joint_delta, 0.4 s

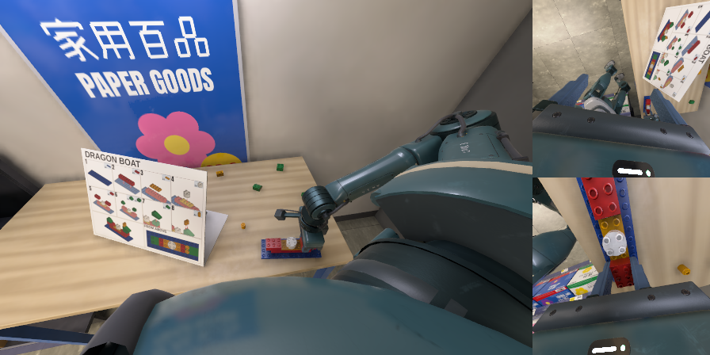R joints 78 75 -122 136 -127 64 12, 245 -281 44, 1 -1 -100, 85 -52 1, 31. L joints 152 50 -113 97 131 -112 87, 355 269 522, 0 1 -100, 65 -76 -1, 110. Torso joints 448. Base. Head -33 45. Camera 97 -44 579, 60 -39 -70, -54 -84 0

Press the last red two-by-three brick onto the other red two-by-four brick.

R503508503501510503488469 L500499500499500500500500 B500500500 E500500
